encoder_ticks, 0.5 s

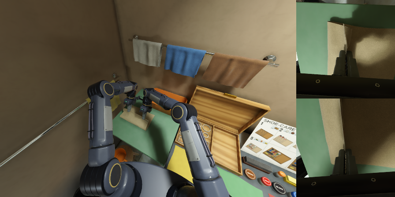R joints -28 83 15 41 -14 82 -32, 483 173 57, -36 10 -93, 90 -25 -37, 2. L joints 13 56 7 65 -33 81 -97, 522 317 58, -36 10 -93, 90 -24 -37, 2. Torso joints 579. Base. Head 15 45. Camera 53 23 735, 68 18 -71, 26 -97 0
1727,2991,2218,2512,1884,2985,1680,2,2195,2685,2127,2791,1668,2968,941,2,579,0,0,2048,2218,2561

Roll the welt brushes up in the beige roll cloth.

1730,2999,2216,2507,1882,2980,1675,4,2197,2697,2125,2785,1666,2961,941,4,579,0,0,2048,2219,2560
